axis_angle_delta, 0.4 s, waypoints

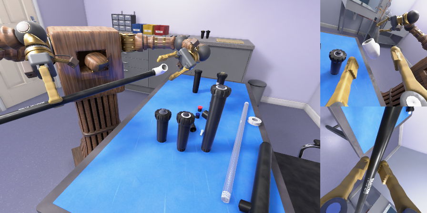R 528 -187 205, 70 7 -71, 71 -3 70, 20. L 513 193 243, 11 -98 -18, -73 -20 66, 70. Camera 999 -163 418, -71 49 -50, 54 84 4

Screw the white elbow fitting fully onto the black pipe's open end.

right position: 0.0 0.0 0.1; rotation: 0.98 -0.19 -0.06 0.1; gripper: 0.0
left position: 0.1 -3.6 -0.8; rotation: -0.46 0.84 -0.27 10.4
